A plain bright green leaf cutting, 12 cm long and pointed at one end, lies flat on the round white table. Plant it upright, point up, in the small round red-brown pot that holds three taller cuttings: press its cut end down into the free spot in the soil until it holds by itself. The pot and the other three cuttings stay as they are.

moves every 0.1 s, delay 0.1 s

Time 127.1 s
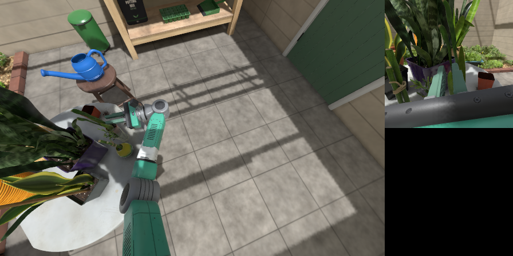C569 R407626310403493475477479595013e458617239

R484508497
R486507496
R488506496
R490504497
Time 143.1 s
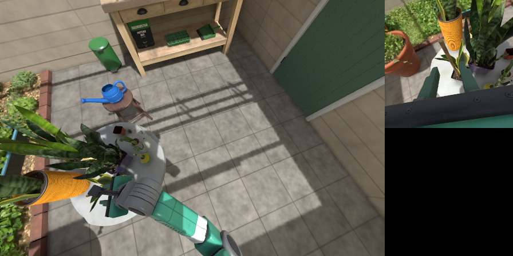C569 R421630239418558496496500600038e525639192

R495498500
R490495500501499500496e490502507
R485491500503498500500e483504508
R483491500503498500497e477506507
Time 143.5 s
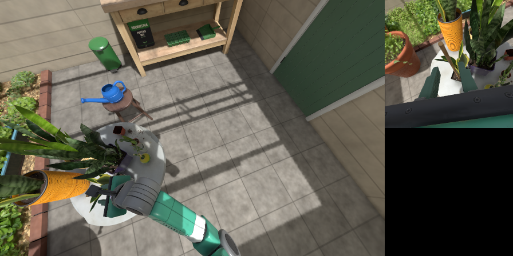C569 R419629239418557496495500600034e523640193

R480496499502499500500e480505507
R480501499e488502508
R484505499e494501506
R488506500501500501496e496501502
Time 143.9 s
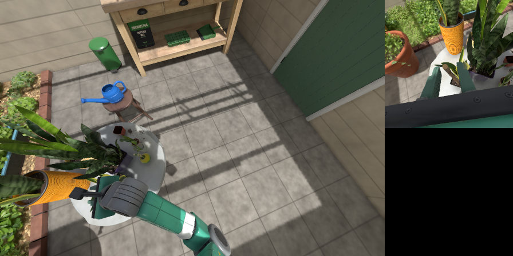C569 R411627239418558496493496600031e516642197

R492506500
R495505500500500500500
R497502500
hold
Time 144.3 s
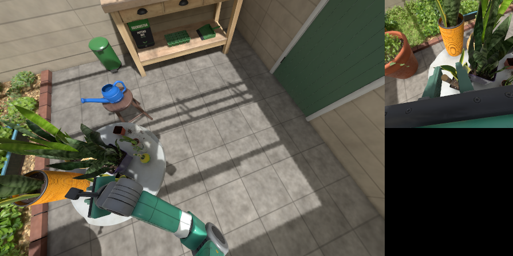C569 R407630239418557497493496600027e514642197

R500500500
hold
hold
R500500500499501500497
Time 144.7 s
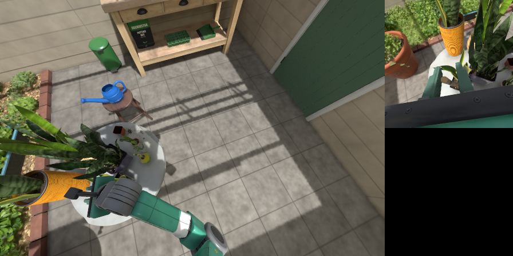C569 R407630239418557497493496600027e514642197

R500500500498501500496
hold
R500500500499501500497
hold
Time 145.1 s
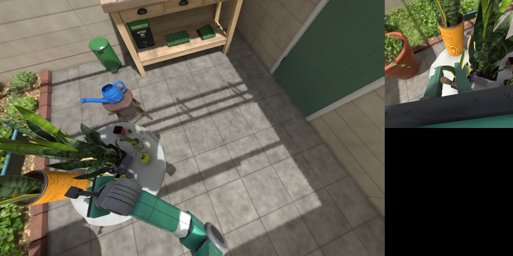C569 R407630239418557496494498600020e514642197

R500500500500500500497
hold
R500500500500500500497
hold
